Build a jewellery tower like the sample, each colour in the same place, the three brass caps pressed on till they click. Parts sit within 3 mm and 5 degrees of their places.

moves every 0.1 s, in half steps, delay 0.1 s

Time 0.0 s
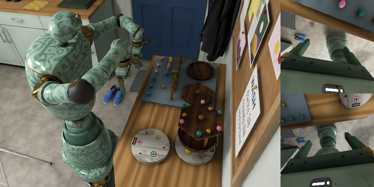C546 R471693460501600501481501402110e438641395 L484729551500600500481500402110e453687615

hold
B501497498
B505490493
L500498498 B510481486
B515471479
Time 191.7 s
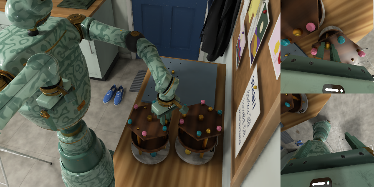C546 R426650375501600500459501409110e385611317 L516695400501600500418501443019e487636466

L500502502500500500510
L500502502500500500507
hold
L498500500
L498490500
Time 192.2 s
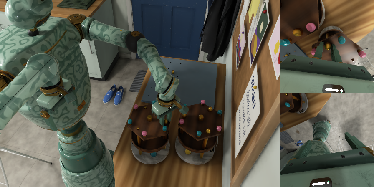C546 R426650375501600500459501409110e385611317 L516695400501600500418501443026e487636466

L498476500
L500468500
L500468500
L498476500
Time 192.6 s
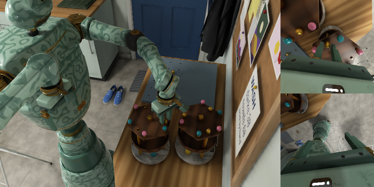C546 R426650375501600500459501409110e385611317 L516692400501600500418501443026e487634466

L498488502
hold
L500498500
L500498500500500500474
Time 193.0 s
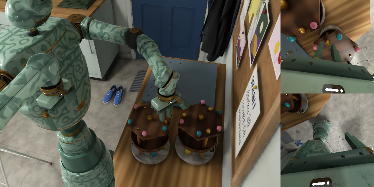C546 R426650375501600500459501409110e385611317 L516689400501600500418501443026e487633466

hold
hold
hold
L498504500
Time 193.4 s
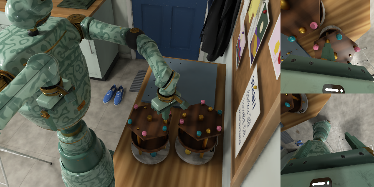C546 R426650375501600500459501409110e385611317 L516688400501600500418501443000e487633466

L498510500
L500516500
L500518500
L500524502
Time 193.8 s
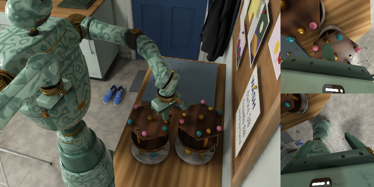C546 R426649375501600500459501409110e385611317 L516690400501600500418501443000e487634466

L500530502
L500532502502500502500
hold
hold
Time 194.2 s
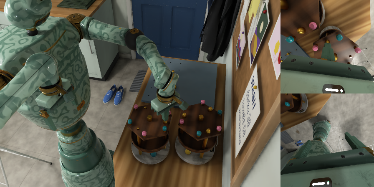C546 R425649375501600500459501409110e385611317 L516690400501600499418501443000e487634466

L500514502
L501494506
L500482518502492502500e508482521
L498474538500484500536e519472546
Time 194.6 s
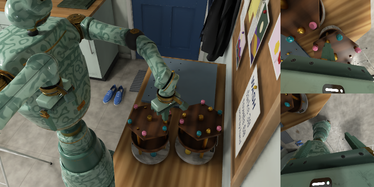C546 R426650375501600500459501409110e385611317 L516689400500600500418501443000e488632468

L497476571500474500500
L501488594500466500500
L508504608500460500500
L515518609500460502500
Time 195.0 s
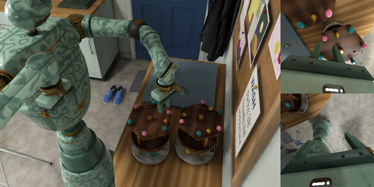C546 R426649375501600500459501409110e385611317 L516686416501600500431501427036e493628487

L518530607500460502500
L520538603500462500500
L522548598500462500500
L523552596500462500500
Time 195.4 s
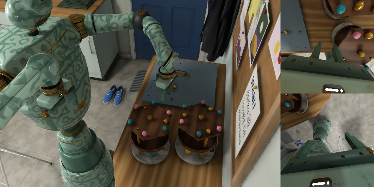C546 R426649375501600500459501409110e385611317 L520693438501600500455500411036e494631507

L521554596500460502500
L521552594500460500500
L521556596500462500500
L523556594500462500500
